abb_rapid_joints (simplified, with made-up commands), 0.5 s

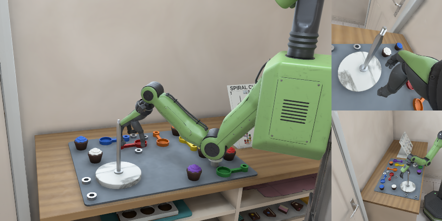R joints 29 3 99 -101 6, 574 -183 122, -16 2 -99, 98 -12 -16, 75, tips 15 2 124, 23 91 126, 7 91 126, -10 40 65. Torso joints 776. Base. Camera 96 874 671, 30 -89 -34, -94 -33 5
MoveAbsJ [29.4,3.3,99.2,-101.2,5.9], v10, fine, tool0;
g_MoveTo 74.7;
Set_thumb [15.1,1.8,124.1];
Set_index [23.3,91.5,125.8];
Set_middle [6.6,91.4,125.6];
Set_ring [-10.4,40.0,65.4];
Set_torso [775.6];
Set_base [0.0,0.0,0.0];

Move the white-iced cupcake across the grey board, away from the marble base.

MoveAbsJ [41.6,2.8,77.1,-89.5,6.4], v200, fine, tool0;
g_MoveTo 74.8;
Set_thumb [15.2,1.6,124.1];
Set_index [23.3,91.6,125.8];
Set_ring [-10.4,40.0,65.5];
Set_base [-0.1,0.0,0.0];
